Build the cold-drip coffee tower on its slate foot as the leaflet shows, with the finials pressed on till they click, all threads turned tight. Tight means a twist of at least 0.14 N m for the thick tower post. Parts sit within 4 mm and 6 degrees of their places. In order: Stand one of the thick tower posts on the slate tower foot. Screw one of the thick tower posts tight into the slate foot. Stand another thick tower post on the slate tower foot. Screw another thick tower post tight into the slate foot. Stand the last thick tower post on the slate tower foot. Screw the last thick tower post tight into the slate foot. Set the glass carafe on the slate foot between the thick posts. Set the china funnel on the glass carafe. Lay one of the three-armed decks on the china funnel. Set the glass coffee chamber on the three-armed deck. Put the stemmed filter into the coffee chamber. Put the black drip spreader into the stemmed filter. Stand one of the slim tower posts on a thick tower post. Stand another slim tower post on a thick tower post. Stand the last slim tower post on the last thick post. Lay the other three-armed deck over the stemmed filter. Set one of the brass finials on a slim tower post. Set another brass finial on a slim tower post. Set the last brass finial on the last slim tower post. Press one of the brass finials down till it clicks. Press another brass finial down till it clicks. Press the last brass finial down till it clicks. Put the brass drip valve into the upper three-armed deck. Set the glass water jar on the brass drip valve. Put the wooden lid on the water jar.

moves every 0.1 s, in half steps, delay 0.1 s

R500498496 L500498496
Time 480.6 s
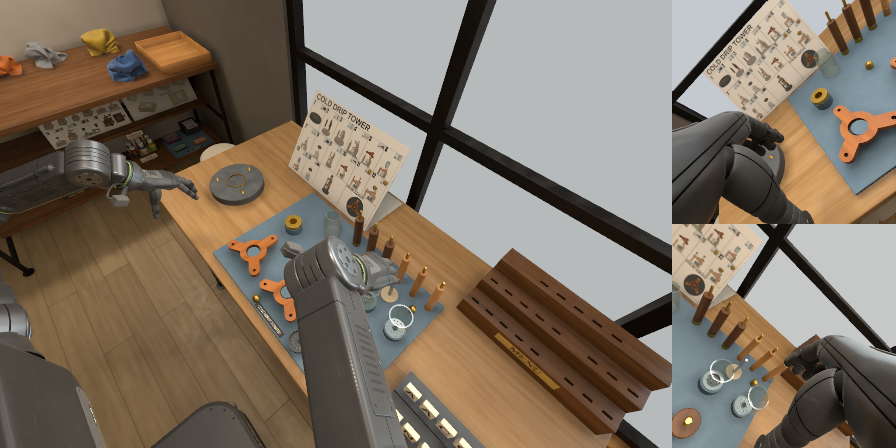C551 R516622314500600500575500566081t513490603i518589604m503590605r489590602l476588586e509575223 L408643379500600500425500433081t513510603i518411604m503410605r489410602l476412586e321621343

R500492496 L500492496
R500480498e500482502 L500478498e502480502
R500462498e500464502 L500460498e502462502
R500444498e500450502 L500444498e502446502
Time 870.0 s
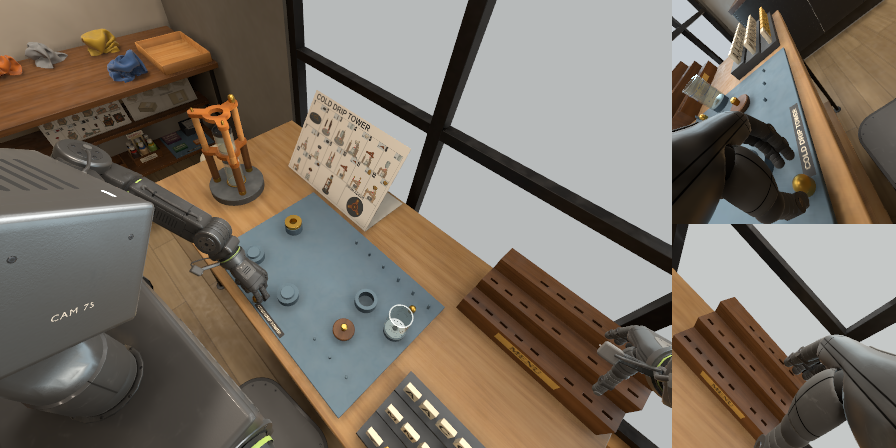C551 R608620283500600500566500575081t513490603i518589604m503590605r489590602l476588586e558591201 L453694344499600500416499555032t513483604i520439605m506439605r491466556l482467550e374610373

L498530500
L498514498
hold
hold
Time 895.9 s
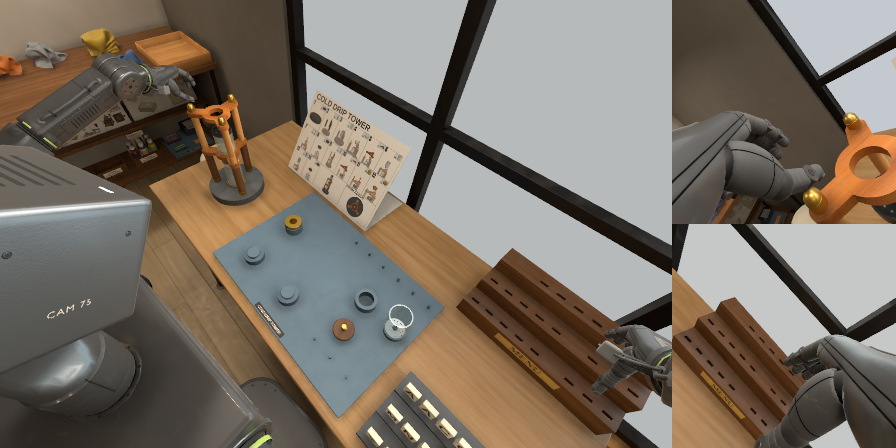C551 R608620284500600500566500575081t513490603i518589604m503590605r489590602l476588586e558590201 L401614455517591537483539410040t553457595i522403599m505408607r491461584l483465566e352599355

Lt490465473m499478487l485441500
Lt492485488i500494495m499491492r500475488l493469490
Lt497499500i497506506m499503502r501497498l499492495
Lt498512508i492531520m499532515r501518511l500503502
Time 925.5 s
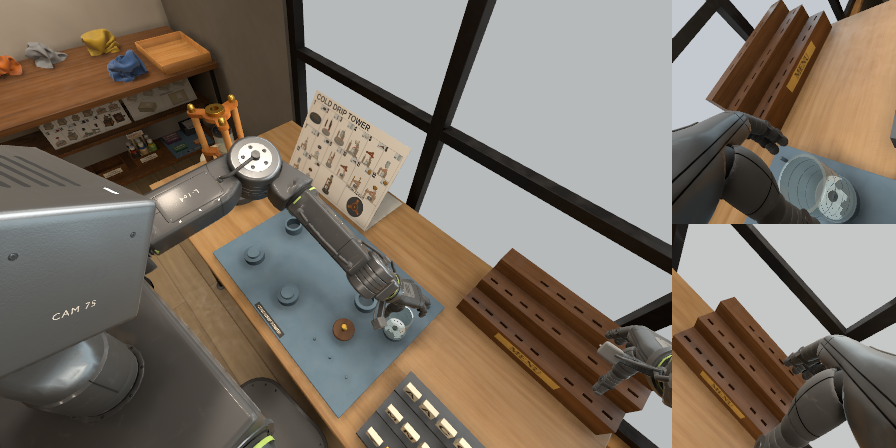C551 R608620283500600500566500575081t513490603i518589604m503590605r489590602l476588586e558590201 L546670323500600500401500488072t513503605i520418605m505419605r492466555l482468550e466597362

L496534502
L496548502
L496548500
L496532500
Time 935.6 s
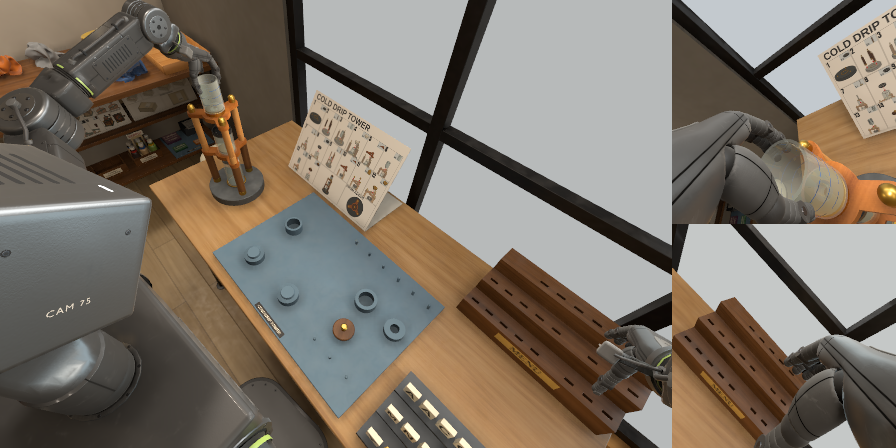C551 R608620283500600500566500575081t513490603i518589604m503590605r489590602l476588586e558590201 L419606455499600500457500410051t513492605i520429605m505429605r492465547l482465543e374582372

L498498498
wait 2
Lt500480497i498510499m500510498r500499500
Lt500491500i499505500m500504500
Lt500501500i500499500m500499500r500501500
L500492496r500501500
L500476496t500501500i500498500m500498500
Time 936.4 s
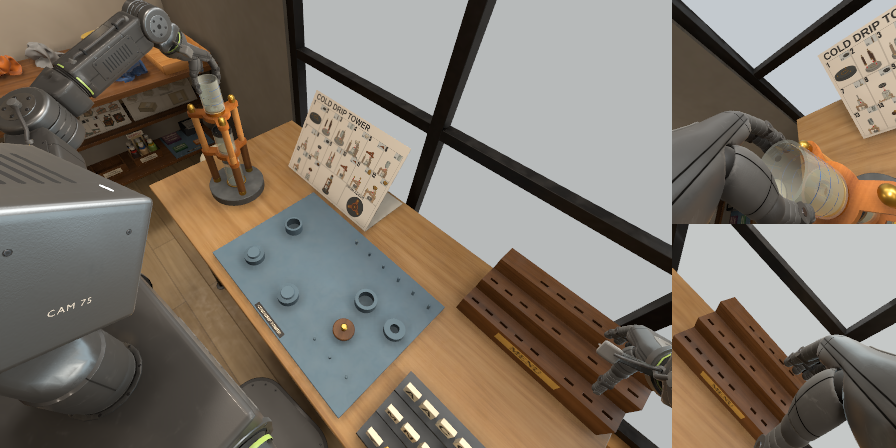C551 R608620284500600500566500575081t513490603i518589604m503590605r489590602l476588586e558590201 L419606455499600500457500410054t513494605i520427605m505428605r492465547l482465543e373582372

L500454494500502500500t500502500i500498500m500498500
L508442484500504500500t500503500i500496500m500496500
L522442468500506500500t500506500i500494500m500494500r500500503l500501501
L541464439500512500500r500501503l500501504
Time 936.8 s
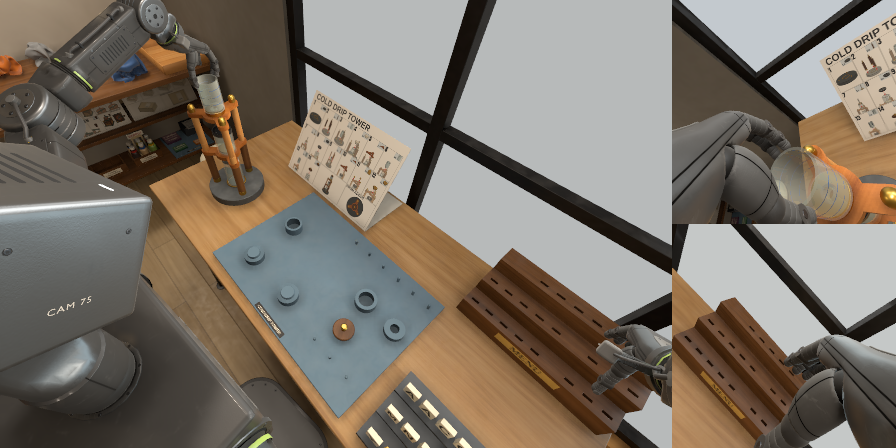C551 R608620284500600500566500575081t513490603i518589604m503590605r489590602l476588586e558590201 L420599454499600500456500410060t513497605i520424605m505424605r492465547l482465543e375580372

L559490413500518500500r500501506l500501503
L567516397500520500500l501501505
L570532391500522500500e466526484
L572542391498522500500r500500502l501500503e472524486
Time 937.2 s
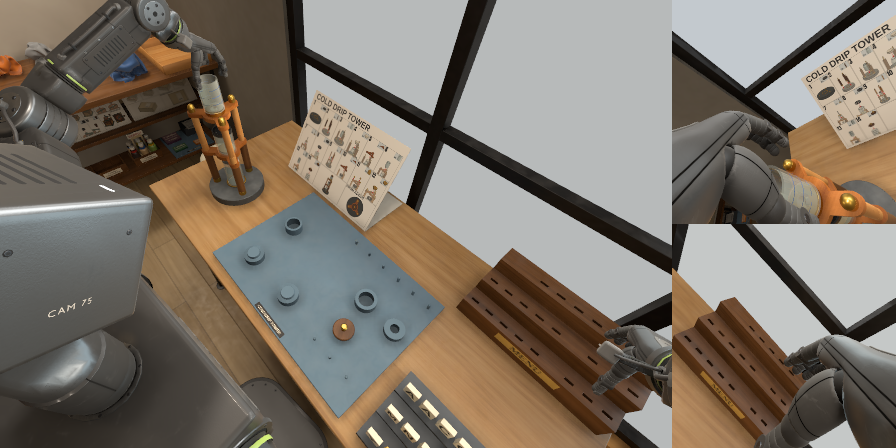C551 R608620283500600500566500575081t513490603i518589604m503590605r489590602l476588586e558590201 L431599438499600501446500416068t512501605i520420605m505420605r492466554l482467548e369583369

L572550391498522498500r500500502e478522490
L573554393496522498500l500500501
L571558393496522498500
L569560395496522498500
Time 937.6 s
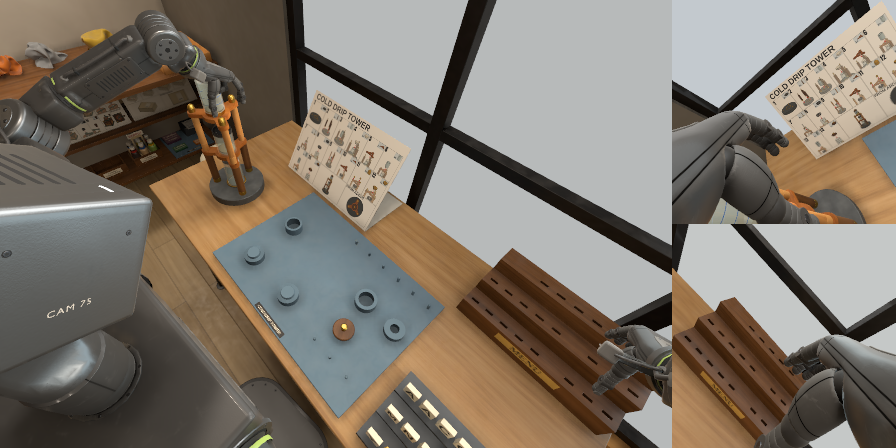C551 R608620283500600500566500575081t513490603i518589604m503590605r489590602l476588586e558590201 L444607419499600501436500423068t512501605i520420605m505420605r492466555l482467550e366587368

L569562395498522498500
L569564395498522500500
L569564395498522500500
L569566397498522498500e524486514
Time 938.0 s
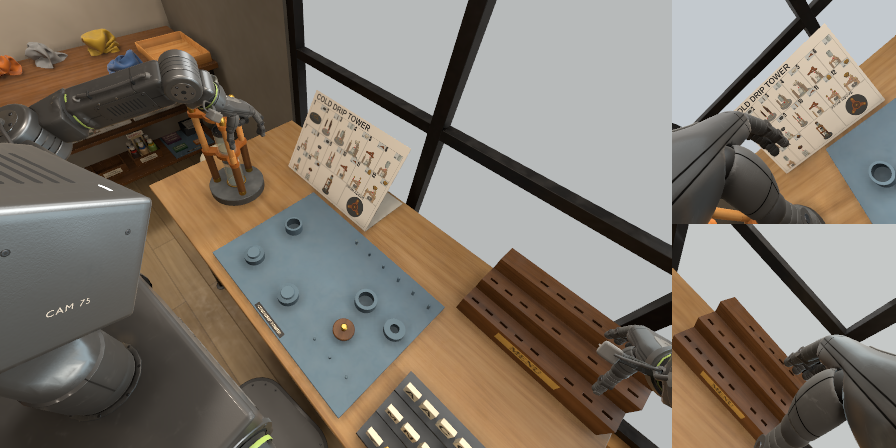C551 R608620283500600500566500575081t513490603i518589604m503590605r489590602l476588586e558590201 L455617404499600501428500431068t512501605i520420605m505420605r492466555l482467550e367588369

L567568399498522498500e534482518
L565570399498522498500e542480521
L565572399498522498500e554476525
L565572399498522498500
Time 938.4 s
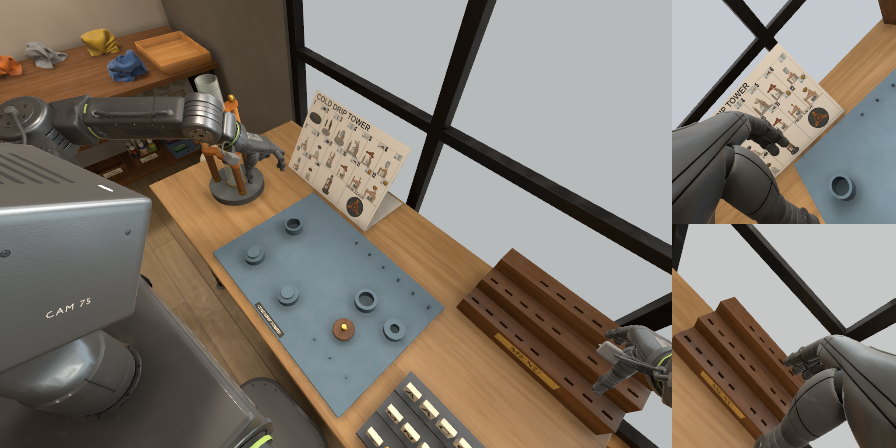C551 R608620283500600500566500575081t513490603i518589604m503590605r489590602l476588586e558590201 L468630385499600501419500442068t512501605i520420605m505420605r492466555l482467550e374584372

L565574401496522498500
L565576401496520500500
L565578401498520500500
L563580401498520498500e616500532
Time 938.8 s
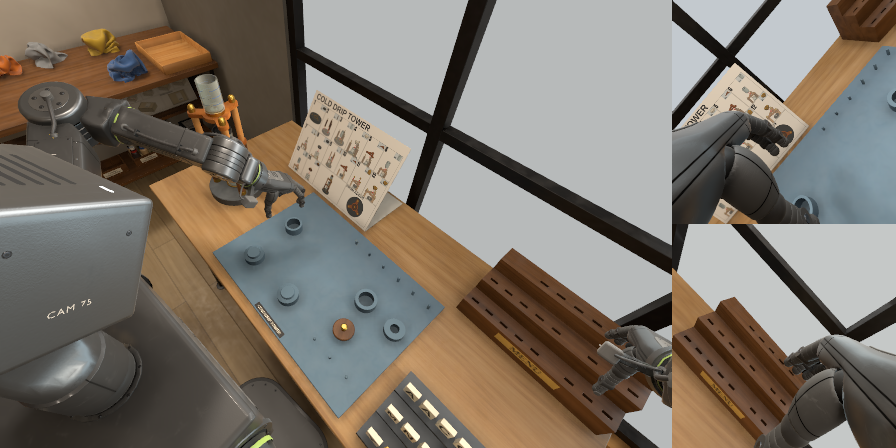C551 R608620283500600500566500575081t513490603i518589604m503590605r489590602l476588586e558590201 L478641370499600500413499451068t512501605i520420605m505420605r492466555l482467550e389581378

L563580403498522498500
L561582405498522498500
L561582405498520498500
L561582405498520498500e630554506
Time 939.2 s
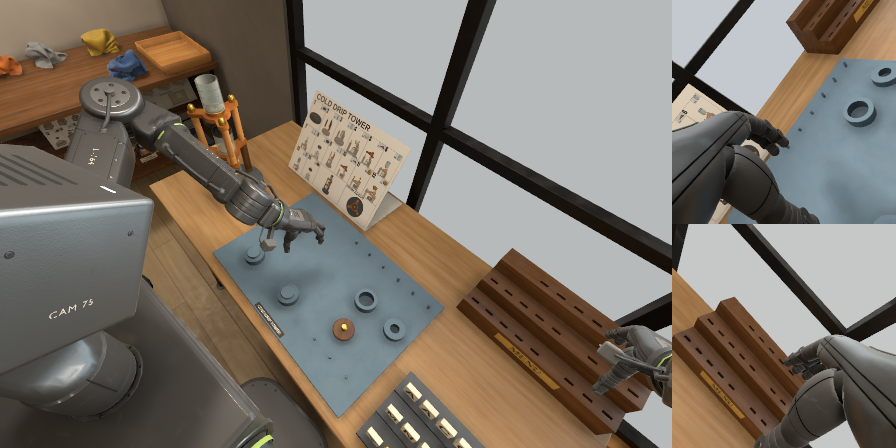C551 R608620283500600500566500575081t513490603i518589604m503590605r489590602l476588586e558590201 L490655354498600500407499462068t512501605i520420605m505420605r492466555l482467550e411585382

L561582405498520498500e632558494
L561584405498520498500e626564486
L559584407498520498500e618574476
Re502498504 L557584409498520498500e610578468
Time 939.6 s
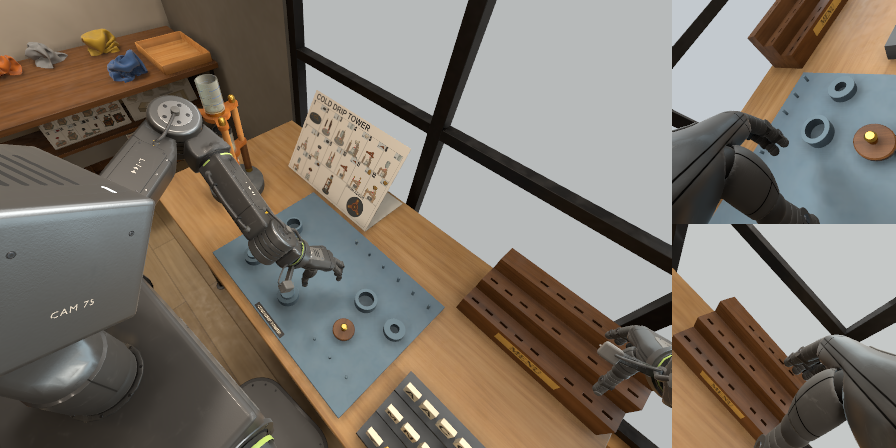C551 R608620283500600500566500575081t513490603i518589604m503590605r489590602l476588586e558590201 L501670338498600500404498473068t512501605i520420605m505420605r492466555l482467550e433595381

L553582413500518498500e597576463
L543574427500516498500e577568463
L531558448e554556469
L516536470498506498500e528534482
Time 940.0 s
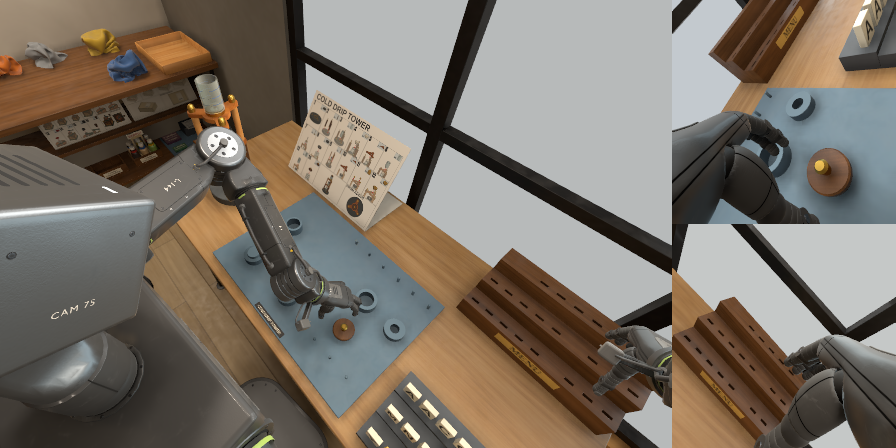C551 R608620283500600500566500575081t513490603i518589604m503590605r489590602l476588586e558590201 L511684323499600500401499484068t512501605i520420605m505420605r492466555l482467550e448606375

L506518486
hold
hold
hold
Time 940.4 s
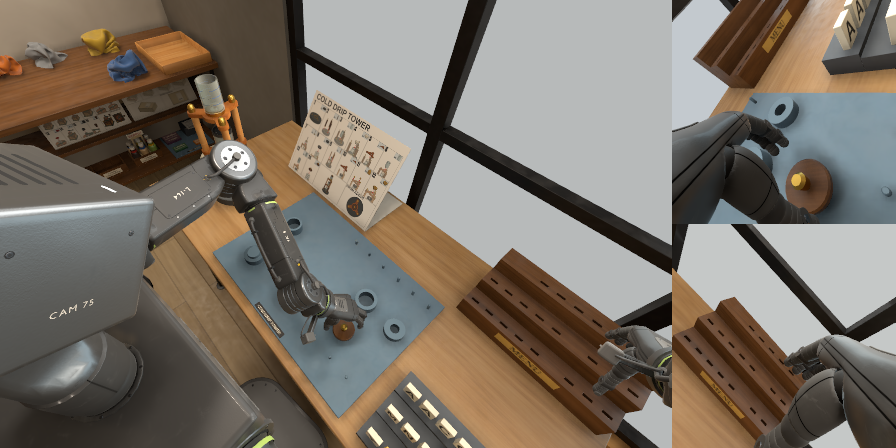C551 R608620283500600500566500575081t513490603i518589604m503590605r489590602l476588586e558590201 L512687322499600499401499485068t512501605i520420605m505420605r492466555l482467550e449609374

hold
hold
L496498502
hold
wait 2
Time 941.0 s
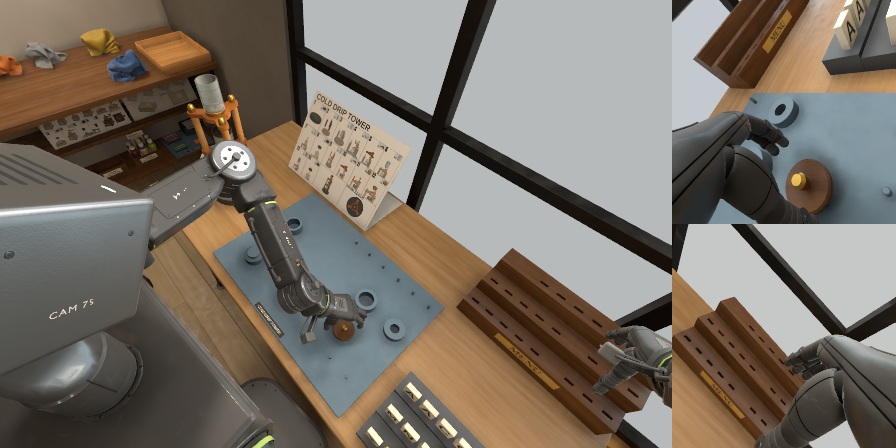C551 R608620283500600500566500575081t513490603i518589604m503590605r489590602l476588586e558590201 L512687322499600499401499485068t512501605i520420605m505420605r492466555l482467550e449609374

hold
L500512504t500495500i500506500m500505500
L504524508502500500500t500490500i500511500m500511500
L502534506t500489500i500512500m500512500
L500534504t500490500i500512500m500512500
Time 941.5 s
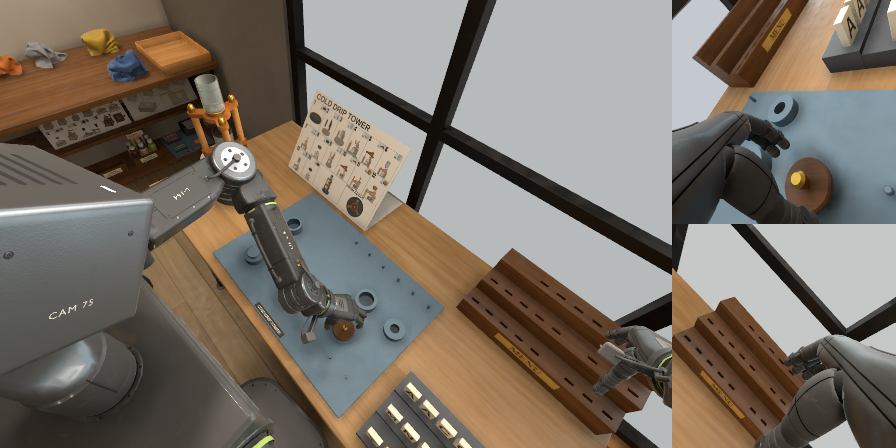C551 R608620283500600500566500575081t513490603i518589604m503590605r489590602l476588586e558590201 L512689323499600500401499485054t513495605i520428605m505428606r492466555l482467550e449611373

L498524500t500490500i500505500m500505500
Lt500492500i500505500m500506500
Lt500497500i500504500m500504500
Li500501500m500501500
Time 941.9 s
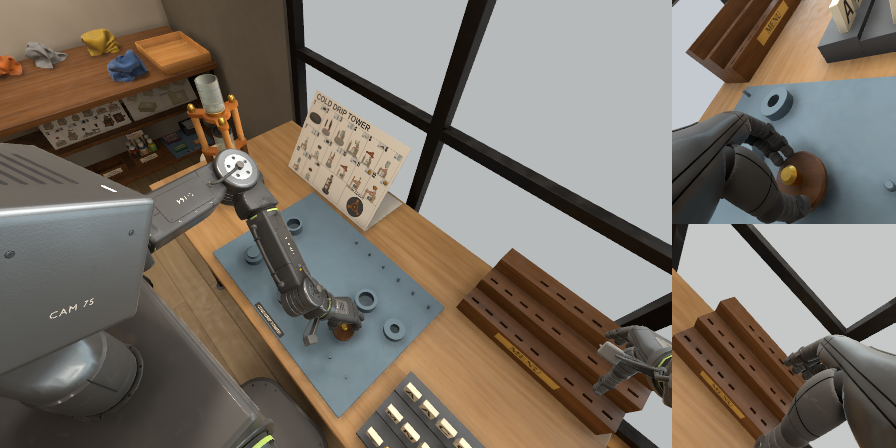C551 R608620283500600500566500575081t513490603i518589604m503590605r489590602l476588586e558590201 L513693323499600500401499485035t513484605i520437605m505437606r492466555l482467550e449613373

Lt500493499i499504500m500504499r500500499
Lt500497500i500503500r499500500
Lt500495500i500506500m500505500
Lt500496500i500505500m500504500r500500501
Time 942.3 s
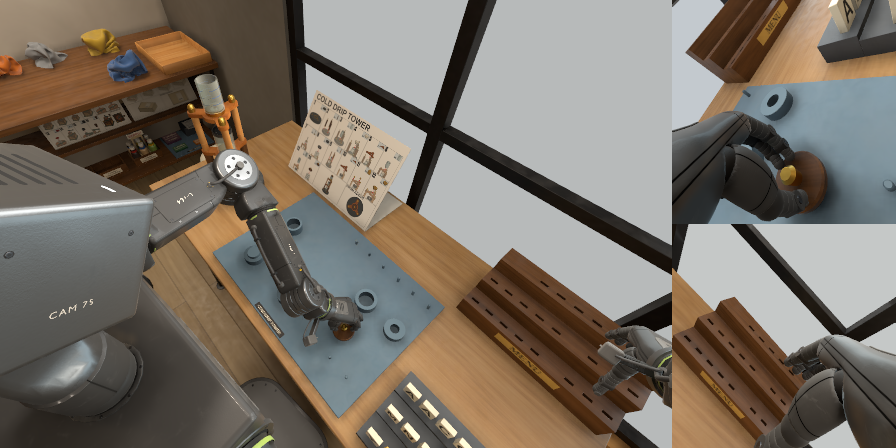C551 R608620283500600500566500575081t513490603i518589604m503590605r489590602l476588586e558590201 L513693323499600500401499485027t513480604i520441605m505441605r491466555l482467550e449613373

Lt500495500i500506500m500504500
Lt500495500i500506500m500505500
Lt500496500i500506500m500504500
Lt500495500i500506500m500504500
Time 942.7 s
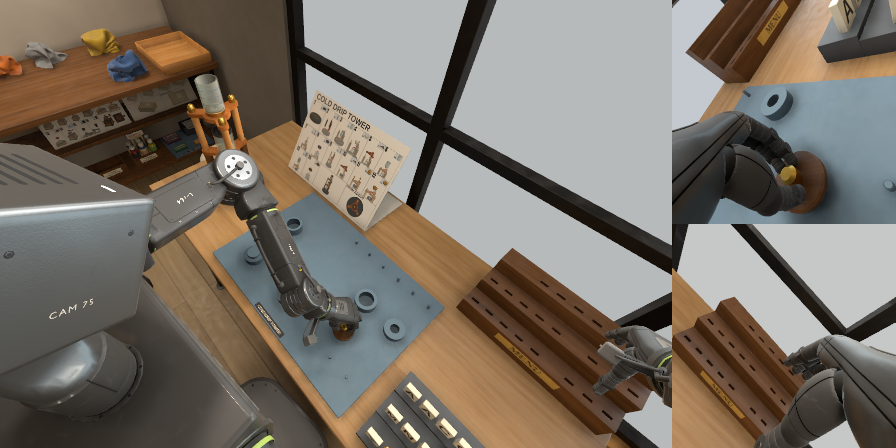C551 R608620283500600500566500575081t513490603i518589604m503590605r489590602l476588586e558590201 L513693323499600500401499485015t513475605i520448606m505446605r492466556l482467550e449613373

Lt500495500i500506500m500505500
Lt500500499i500501499
Lt500497499i499504499m500501500
Lt501491497i499505498m500502498r500500499
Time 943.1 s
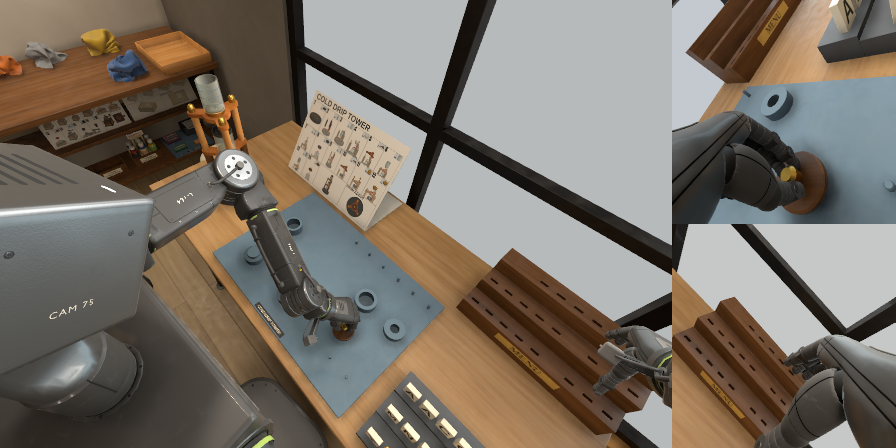C551 R608620283500600500566500575081t513490603i518589604m503590605r489590602l476588586e558590201 L513693323499600500401499485012t513475605i521451606m505450606r492466556l482467550e449613373

Lt501486496i498507498m500503498r500500497l500500498
Ll501500498
Lm500504498
L498494500i499507498r500500498l501500498
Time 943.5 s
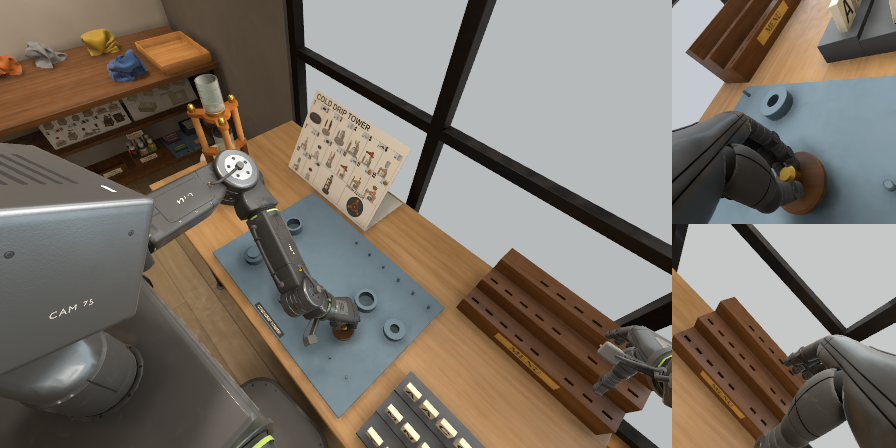C551 R608620283500600500566500575081t513490603i518589604m503590605r489590602l476588586e558590201 L513693323499600500401499485009t512472604i520451606m505450605r492466553l482467548e449613373

L496476502500498500500t502488497r500500498e500480504
L492452508i499508497m500505498r500500498l500500498e494460510
L480422524500492500500r500500498l500500498e472438524
L467404542500488498500r500500498e452424531
